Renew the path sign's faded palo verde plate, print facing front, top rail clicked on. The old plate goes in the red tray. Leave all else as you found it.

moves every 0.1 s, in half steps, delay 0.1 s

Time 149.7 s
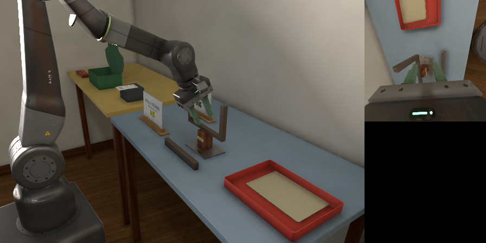C524 R515587461535592520421540453040e422486417

R438494592494500513500
R439498594495500510500
R439500594495500510500
R439502594494500513500
R439502594494498513500
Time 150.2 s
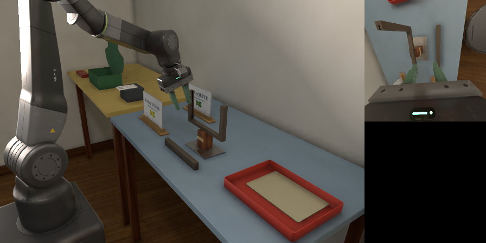C524 R499585486525596514418529451040e421487424

R442502595496498512500
R442502595495500510500
R443504596495500510500
R445502595494500513500
R447502596494500513500
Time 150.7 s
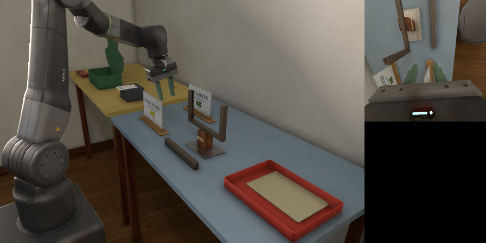C524 R482586514514599507415516450040e423492442

R450504596495500510500
R451504598495498510500
R453506597496498512500
R455512596496500512500
R458522589495500510500
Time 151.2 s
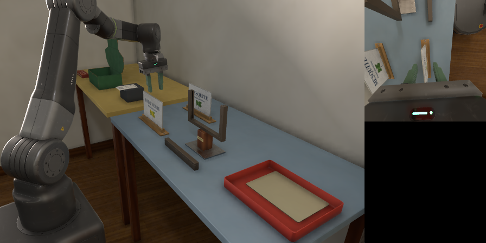C524 R469588541504600502414504449040e424502463

R467548567497500507500
R480568539499500503500
R491562515501500502500
R499546503
R501524497
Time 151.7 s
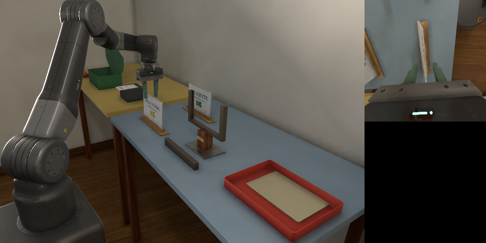C524 R464603552500600500414500449040e425511475

hold
hold
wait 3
R502498496
R503498493
hold
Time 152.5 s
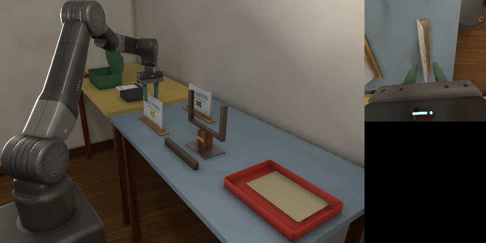C524 R464604552500600500414500448040e425511475

hold
hold
R499498498500500500460
hold
hold
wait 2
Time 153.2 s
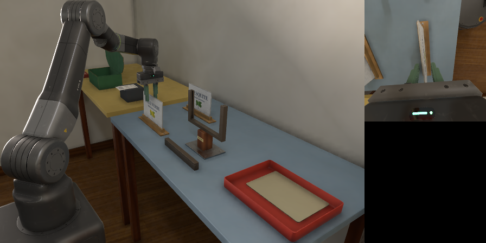C524 R465604552500600500414500448019e425511475

hold
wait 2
R501474497
R501448494
R510422486
R521412474
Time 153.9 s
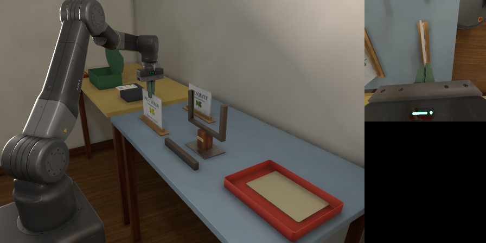C524 R465597551500600500414500448002e425509472

R536406463
R543406456
R546406454
R545408452
R547408451
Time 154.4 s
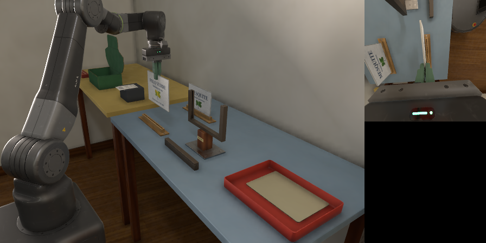C524 R474574542500600500414500449002e427503463

R547408451
R551414446
R556422440
R563436436
R569448429
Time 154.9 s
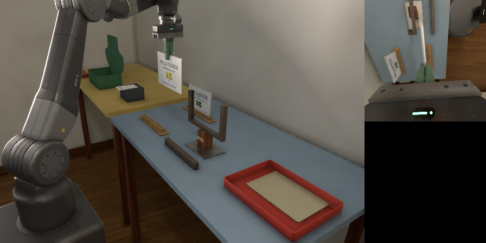C524 R490550527500600500414500448002e432500454

R574462423
R577474420500502500500
R577488420
R578496421
R574506426
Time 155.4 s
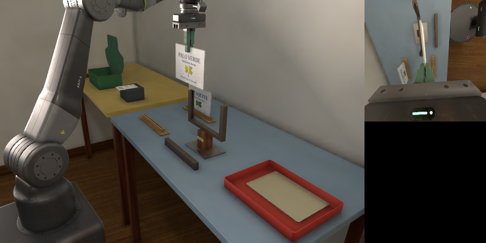C524 R510543507500600500414500449002e441499447

R563516436
R537524457
R516528480
R501518494
hold
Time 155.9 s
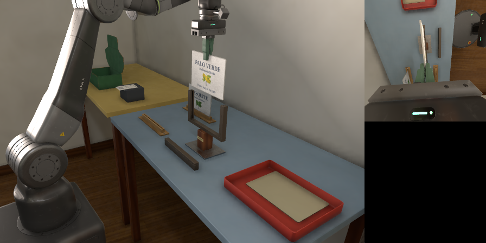C524 R522548495500600500414500449002e445499444

R497498499
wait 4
R497498499
hold
hold
hold
R496510498
R496524498
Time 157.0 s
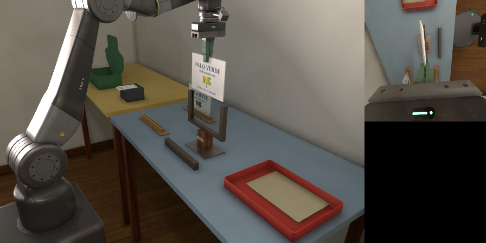C524 R522549495500600500414500449002e445499444

R499532498
R499538498
R499554498
R499570498
R499580498
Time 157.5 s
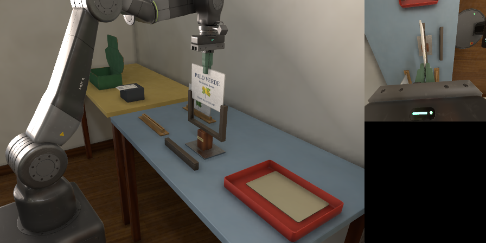C524 R521563495500600500414500449002e445499444

R498580497
R496568498
R496552498
R497534499
R499520498
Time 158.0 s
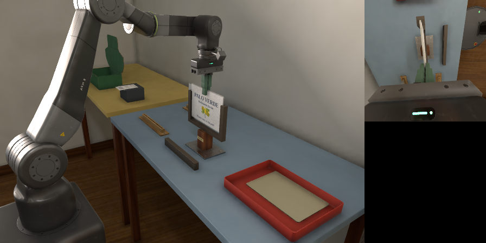C524 R521580495500600500414500449002e446500445

R499508498
R499502498
hold
hold
R499502498500500500538
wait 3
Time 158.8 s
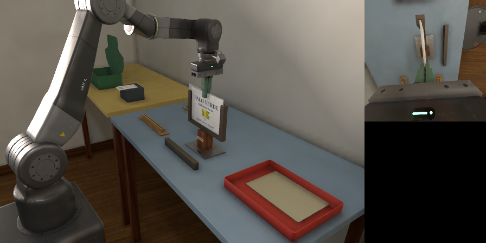C524 R521581495500600500414500449012e446501446

hold
hold
hold
hold
R497474499
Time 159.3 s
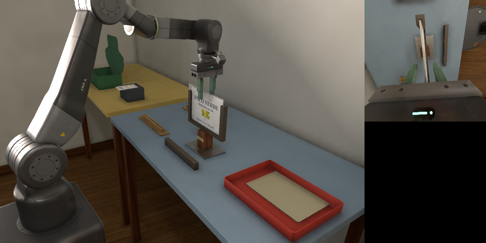C524 R521582495500600500414500449040e446501446

R496450498
R485428491
R468426480
R441452467
R419492455
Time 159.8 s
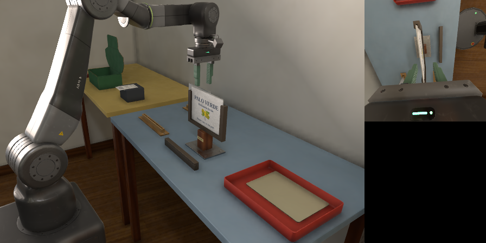C524 R517567493500600500414500449040e442497442

R414528451
R422552457
R444578469
R465594479
R485602491
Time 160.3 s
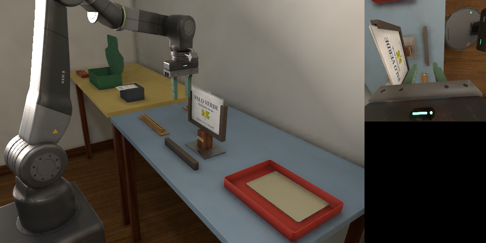C524 R498580482500600500414500449040e428490431

R495606496
R499608498
R499606498
R499600498
R499590498
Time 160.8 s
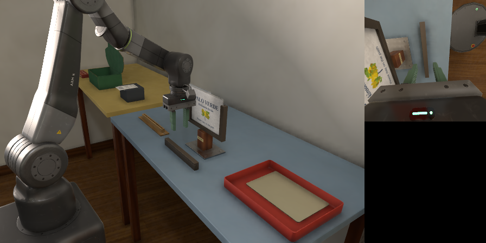C524 R497612482500600500414500449040e437495441

R499570498
R497546499
R496522498
hold
hold
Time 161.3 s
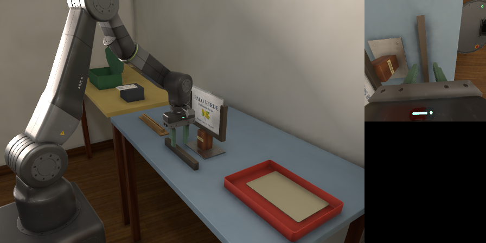C524 R497623482500600500414500449040e442499446

hold
R500512500
R500526500
R499536498
R499538498
R499532498
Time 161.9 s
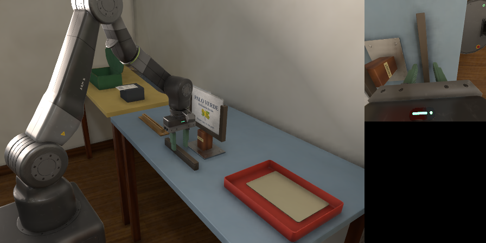C524 R497629482500600500414500449040e445502450

R499522498
R499512498
hold
R499498498
hold
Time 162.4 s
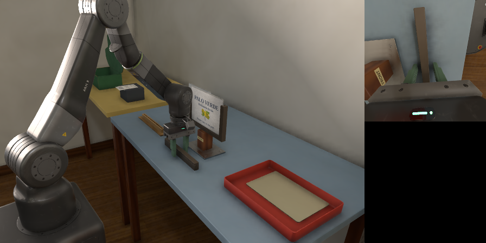C524 R497634482500600500414500449040e447503451

R499498498500500500460
hold
hold
hold
hold
hold
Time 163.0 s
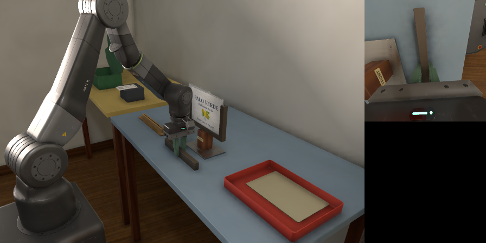C524 R497634482500600500414500449017e447503451

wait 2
R499474498
R499446498
R499416498
R499398498
R500388500
R499388498
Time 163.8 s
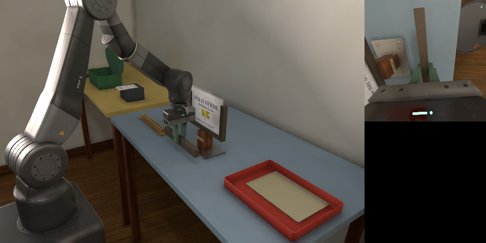C524 R497615482500600500414500449017e437495441

R499388498
R500388500
R501388502
R505388504
R522394512
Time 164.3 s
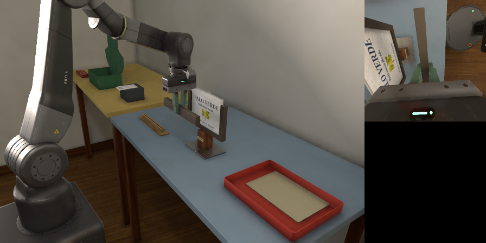C524 R497584482500600500414500449017e428490431

R544406524
R565432539
R581460548
R582496547
R572522542
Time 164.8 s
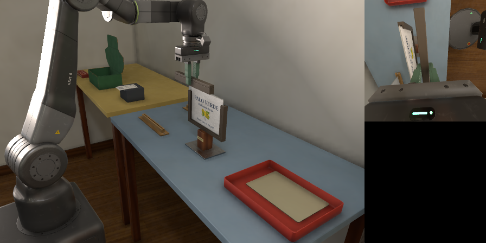C524 R513566491500600500414500449017e440496440

R544532524
R517532508
R502520499
hold
hold
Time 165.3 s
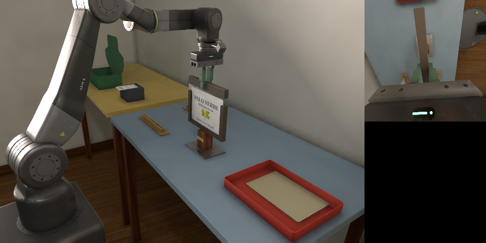C524 R521573496500600500414500449017e445500445

hold
R499504498
R499510498
R497514499
R497514499
R499516498
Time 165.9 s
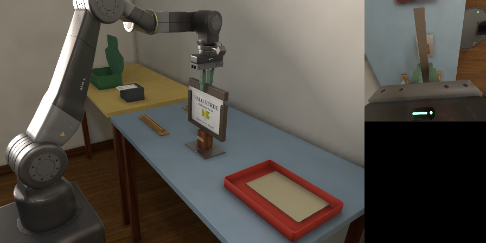C524 R521575496500600500414500449017e445500445

R499516498
hold
hold
R499498498
hold
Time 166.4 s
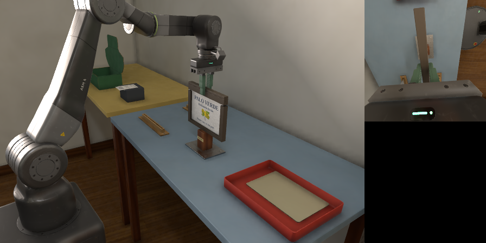C524 R521578496500600500414500449017e446500446

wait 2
R499506498
R499514498
R499516498
R497520499
R497524499
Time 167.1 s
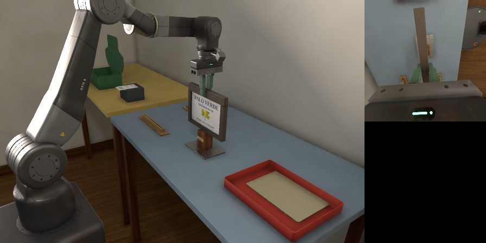C524 R521579496500600500414500449017e446500446

R497526499
R499526498
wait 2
R499516498
R499506498
R499498498
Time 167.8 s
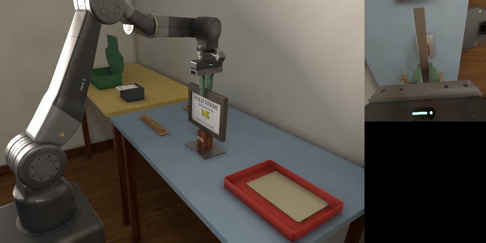C524 R521580496500600500414500449017e446501446

R499494498
R499492498
hold
hold
R499494498500500500523
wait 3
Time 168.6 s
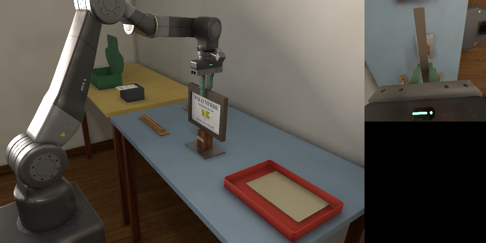C524 R521580496500600500414500449017e446500446

hold
hold
R497500499
hold
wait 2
R499474498
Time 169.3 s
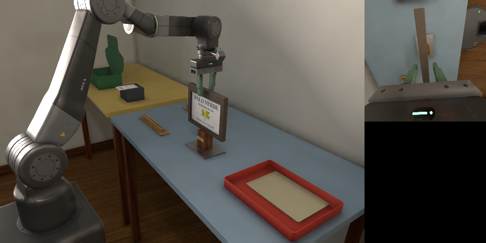C524 R521579496500600500414500449040e446500446

R495448496
R479428485
R459424474
R436442460
R423466454
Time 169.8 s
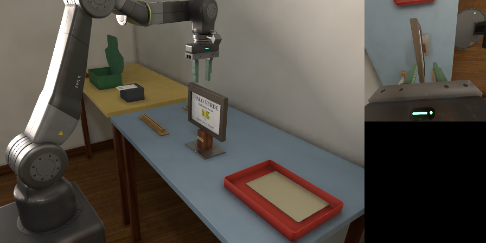C524 R513563491500600500414500449040e437494438

R433480460
R454488473
R477496486
hold
hold
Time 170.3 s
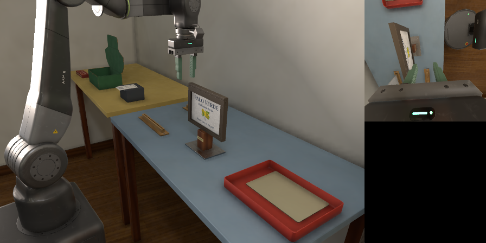C524 R503560485500600500414500449040e428490431

hold
hold
hold
hold
R499498498
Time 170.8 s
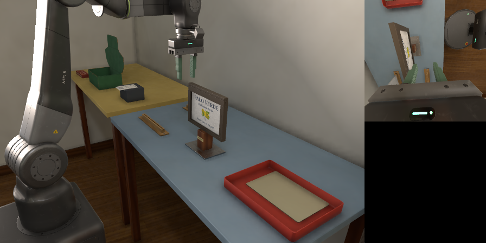C524 R503560485500600500414500449040e429490431

hold
hold
hold
hold
hold
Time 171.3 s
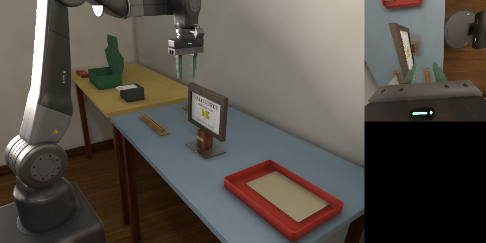C524 R503560485500600500414500449040e429490431

done
